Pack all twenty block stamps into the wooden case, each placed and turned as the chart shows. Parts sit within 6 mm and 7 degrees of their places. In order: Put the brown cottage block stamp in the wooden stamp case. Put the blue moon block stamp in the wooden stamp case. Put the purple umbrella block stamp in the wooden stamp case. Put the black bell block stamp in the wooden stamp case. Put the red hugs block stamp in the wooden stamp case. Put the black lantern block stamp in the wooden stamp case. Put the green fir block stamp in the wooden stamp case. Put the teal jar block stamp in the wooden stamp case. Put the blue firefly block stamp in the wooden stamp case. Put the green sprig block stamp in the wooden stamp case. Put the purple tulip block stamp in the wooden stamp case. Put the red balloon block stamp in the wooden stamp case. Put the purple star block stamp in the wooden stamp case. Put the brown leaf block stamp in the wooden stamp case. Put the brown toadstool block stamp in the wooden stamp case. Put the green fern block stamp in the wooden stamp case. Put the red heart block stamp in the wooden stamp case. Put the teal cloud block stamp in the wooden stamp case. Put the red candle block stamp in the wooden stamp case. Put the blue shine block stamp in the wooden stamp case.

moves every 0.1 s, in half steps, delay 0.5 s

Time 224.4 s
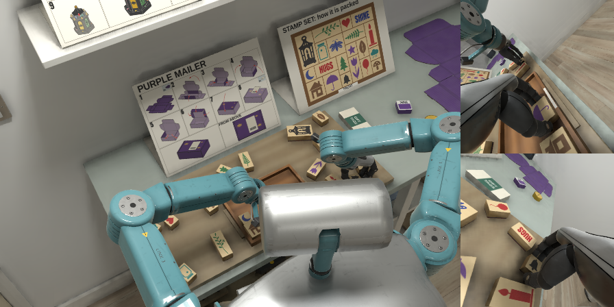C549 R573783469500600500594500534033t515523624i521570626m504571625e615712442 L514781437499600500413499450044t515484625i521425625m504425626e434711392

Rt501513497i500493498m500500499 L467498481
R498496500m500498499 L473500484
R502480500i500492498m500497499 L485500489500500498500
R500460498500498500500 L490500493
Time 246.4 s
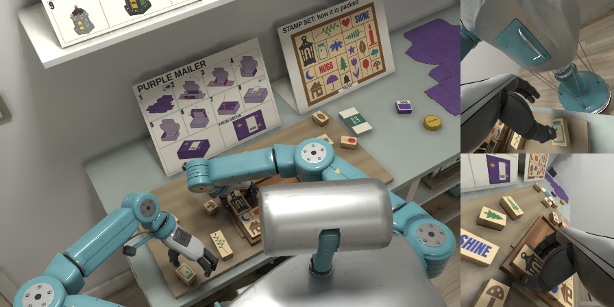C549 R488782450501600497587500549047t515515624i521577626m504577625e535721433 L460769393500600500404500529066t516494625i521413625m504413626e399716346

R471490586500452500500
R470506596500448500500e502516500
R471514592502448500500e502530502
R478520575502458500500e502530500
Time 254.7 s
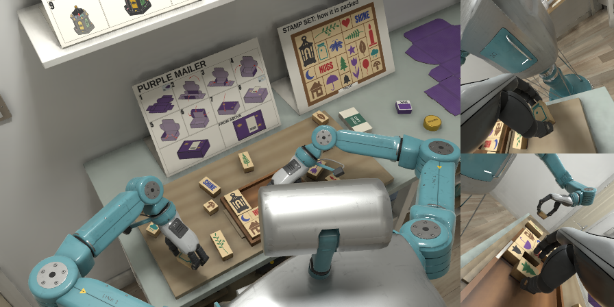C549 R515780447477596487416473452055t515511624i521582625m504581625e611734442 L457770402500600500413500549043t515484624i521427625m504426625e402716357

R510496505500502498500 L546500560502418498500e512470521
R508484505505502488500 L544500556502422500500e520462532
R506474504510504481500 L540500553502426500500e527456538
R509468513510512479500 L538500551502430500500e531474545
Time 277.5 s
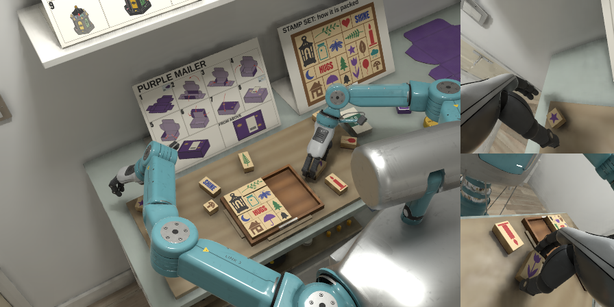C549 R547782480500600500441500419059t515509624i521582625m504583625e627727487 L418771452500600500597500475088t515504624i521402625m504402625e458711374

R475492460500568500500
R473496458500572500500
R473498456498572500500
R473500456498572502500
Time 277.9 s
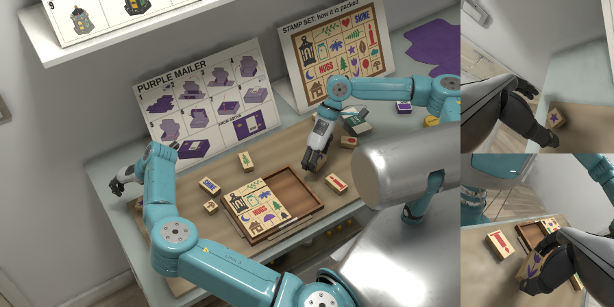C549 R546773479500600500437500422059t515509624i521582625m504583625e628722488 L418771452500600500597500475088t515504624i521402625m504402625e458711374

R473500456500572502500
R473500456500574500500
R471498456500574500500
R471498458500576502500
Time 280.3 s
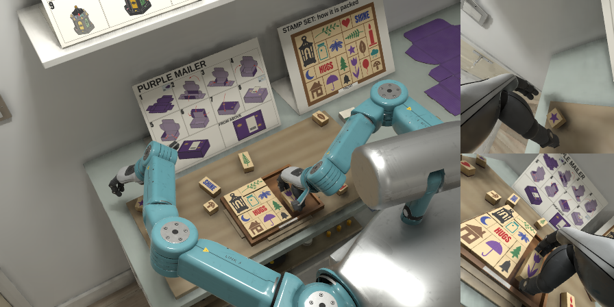C549 R525775447500600500450500587059t515509625i521583625m504583625e586719479 L418771452500600500597500475088t515504624i521402625m504402625e458711374

hold
hold
Rt500509500i500494500m500497500
R500500498t500503500i500498500m500499500
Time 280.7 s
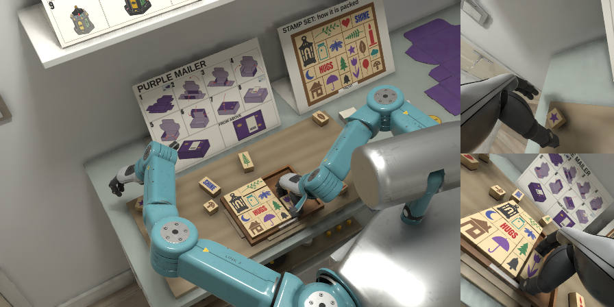C549 R524781446500600500450500587059t515509625i521583625m504583625e585723478 L418771452500600500597500475088t515504624i521402625m504402625e458711374

Rt500499500i500501500m500501500
Rt500499500i500501500
R500500500t500498500i500502500m500502500
R500496500t500498500i500502500m500502500
R500484500t500495500i500506500m500506500
R502470504t500496500i500505500
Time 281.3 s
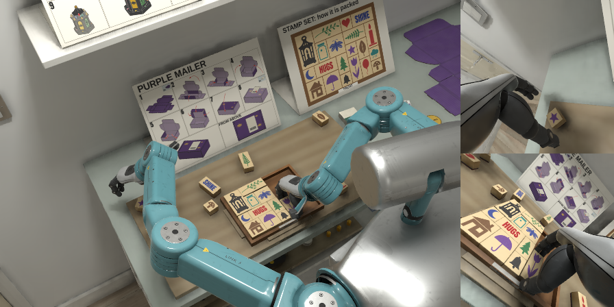C549 R524781445500600500450500587060t515509625i521583625m504583625e585724478 L418771452500600500597500475088t515504624i521402625m504402625e458711374

R513458517498506500500
R527456534498512500500e531452516
R544470554500520498500e546448524
R557488571500526498500e564470527
R566500581500528500500e580492530
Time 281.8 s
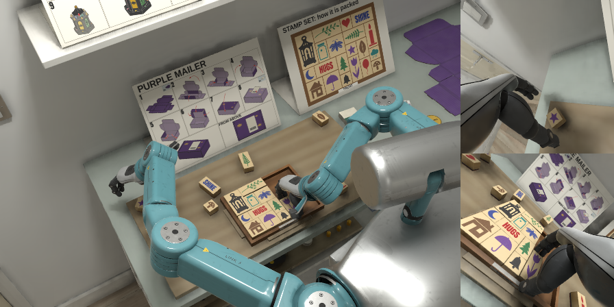C549 R524780445500600500450500587066t515506625i521587625m504587625e585723478 L418771452500600500597500475088t515504624i521402625m504402625e458711374

R572500586500530500500e588498527
R572500586500532500500e589500521
R572500586500532498500e587498515
R572502586500530498500e584500508
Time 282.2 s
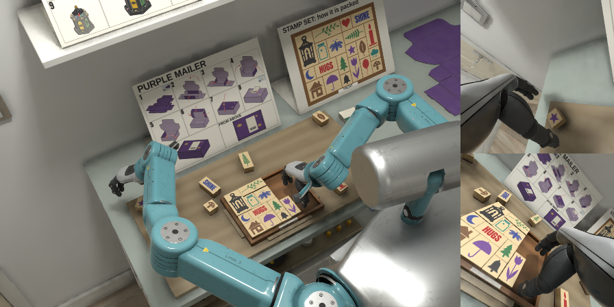C549 R529772452500600500457500590072t515503625i521590625m504590625e591715481 L418770452500600500597500475088t515504624i521402625m504402625e458711374

R571500588502530498500e584500504
R571500588502530500500e580500498
R570500586502530500500e577500496
R566506581500530500500e567504493
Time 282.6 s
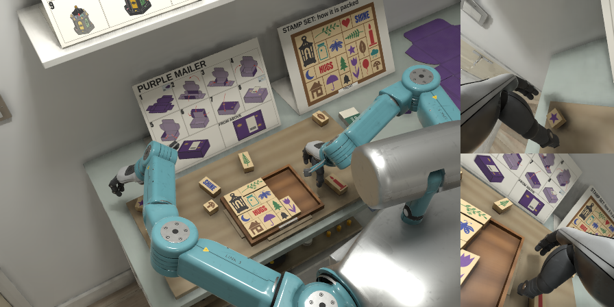C549 R544772470500600499478501598072t515503625i521590625m504590625e609714487 L418770452500600500597500475088t515504624i521402625m504402625e458711374

R561514573500528500500e555508490
R550518558500522498500
R535518541502514498500
R518514521502508500500
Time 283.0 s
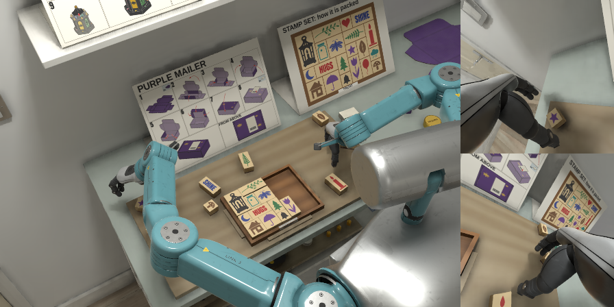C549 R559772488500600500500500600072t515503625i521590625m504590625e627714488 L418771452500600500597500475088t515504624i521402625m504402625e458711374

hold
hold
hold
hold
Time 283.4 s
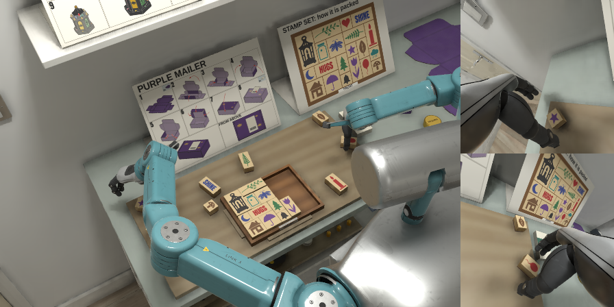C549 R572774503500600499519501598072t515503625i521590625m504590625e639715486 L418770452500600500597500475088t515504624i521402625m504402625e458711374

hold
R498500500
hold
hold
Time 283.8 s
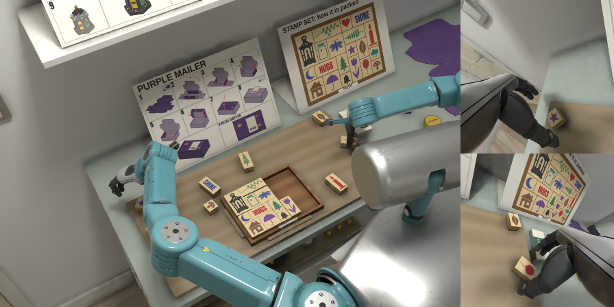C549 R574776506500600500523500597072t515503625i521590625m504590625e641716486 L418771452500600500597500475088t515504624i521402625m504402625e458711374

hold
R500508500t500505500i500495500m500494500
R500516502t500511500i500489500m500489500
R500514502t500511500i500488500m500488500
R500508500t500511500i500489500m500490500
Rt500503500i500495500
R498502500t500503500i500497500
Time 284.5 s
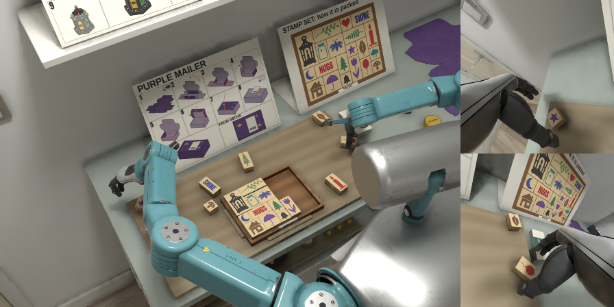C549 R574776506500600500523500597072t515503625i521590625m504590625e641716486 L418771452500600500597500475088t515504624i521402625m504402625e458711374

R498502500t500503500
R500506500t500502500i500497500m500498500
R500516500i500499500m500499500
R500524500t500501500
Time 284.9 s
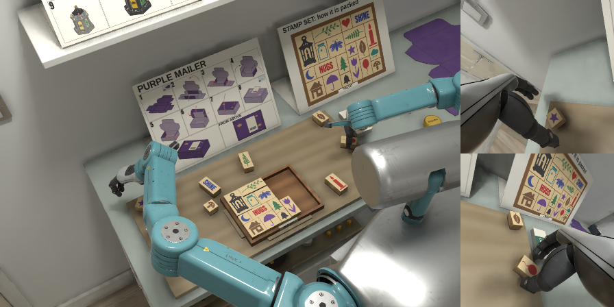C549 R574779506500600500523500597049t515514625i521578625m504578626e640717486 L418771452500600500597500475088t515504624i521402625m504402625e458711374

R500518500i500501500
hold
hold
hold
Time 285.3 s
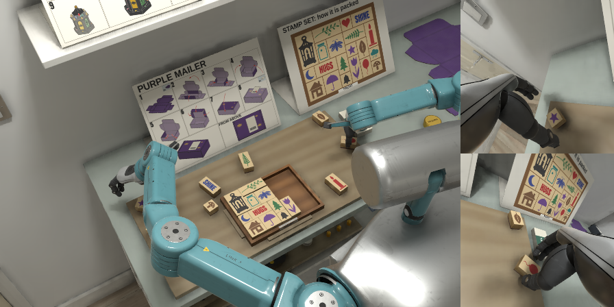C549 R574779506500600500523500597042t515518625i521575625m504575625e640718486 L418771452500600500597500475088t515504624i521402625m504402625e458711374

hold
Rt500506500i500495500m500495500
R500502500
Rt500506500i500495500m500495500
Rt500505500i500494500m500495500
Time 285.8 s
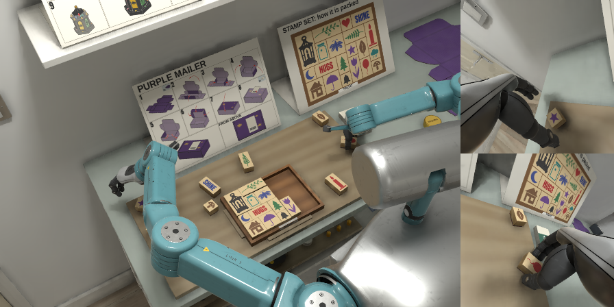C549 R574783506500600500523500597041t515518625i521575626m504574625e640719486 L418771452500600500597500475088t515504624i521402625m504402625e458711374

Rt500505500i500494500m500495500
Rt500501500i500499500m500499500
Rt500505498i500498499m500499499
R500500500t500510497i500495498m500498498
Rt501512497i500493498m500496498
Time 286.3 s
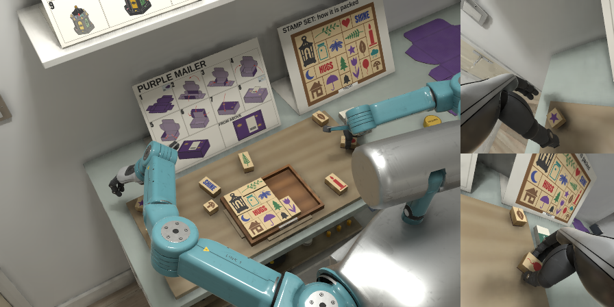C549 R574783506500600500523500597030t515524625i521569626m504569625e640719486 L418771452500600500597500475088t515504624i521402625m504402625e458711374

R500496500
R500478500
R500460498500498500500
R496448494498492500500e506472498
R491446485498484500500
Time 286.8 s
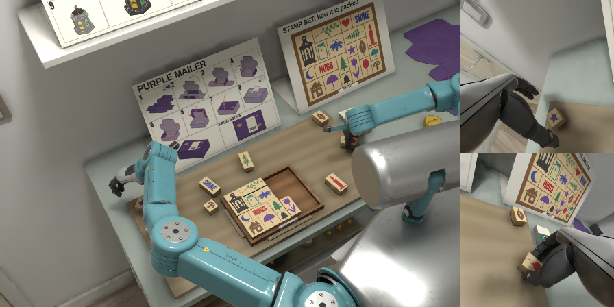C549 R574783506500600500523500597028t515525624i521568625m504568625e640719486 L418771452500600500597500475088t515504624i521402625m504402625e458711374

R480460468500464500500
R469476454500444500500
R462490443500430500500
R459498439500426500500
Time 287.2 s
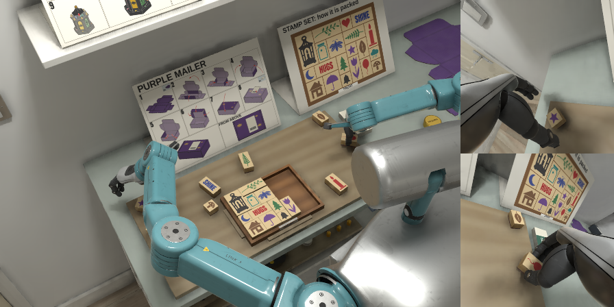C549 R574779506500600500522500597027t515526624i521567625m504568625e640718486 L418771452500600500597500475088t515504624i521402625m504402625e458711374

R459500437500426500500e516496497
R459500437498424500500e510494497
R459500439498424500500e510496499
R461500437498426502500e502498498
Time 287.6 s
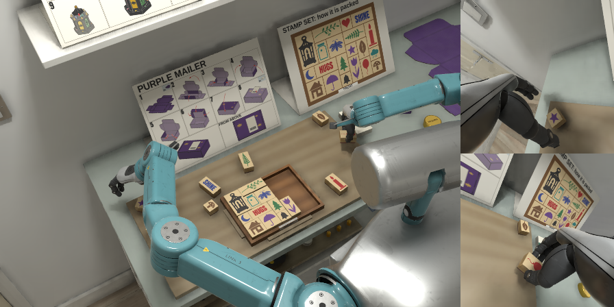C549 R570770500500600500497500600027t515526624i521567625m504568625e643714485 L418771452500600500597500475088t515504624i521402625m504402625e458711374

R459500437498426502500
R459500437498424502500
R459500439498424502500
R459500439500424502500
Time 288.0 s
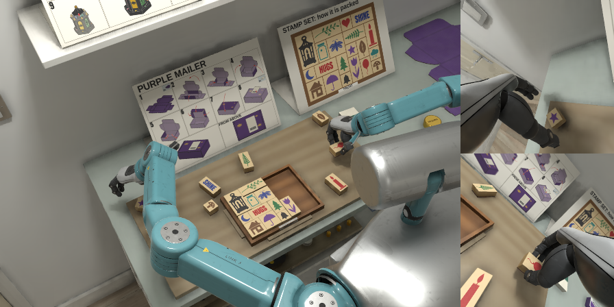C549 R561770487501600500446500584027t515526624i521567625m504568625e645713484 L418771452500600500597500475088t515504624i521402625m504402625e458711374

R459502439500426500500e457490511
R459504439498426500500e445488510
R460506441498430500500
R464512447498436502500
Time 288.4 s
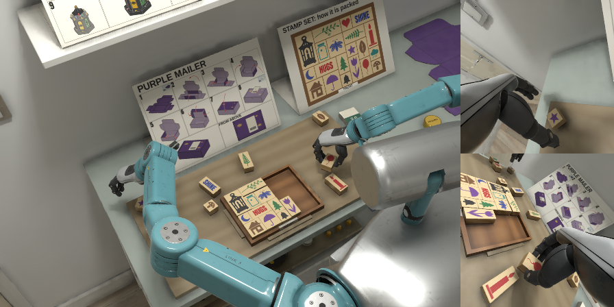C549 R553770473501600500410501543027t515526624i521567625m504568625e644713485 L418771452500600500597500475088t515504624i521402625m504402625e458711374

R471514458500448502500
R480514470500462500500
R491508483500480500500
hold
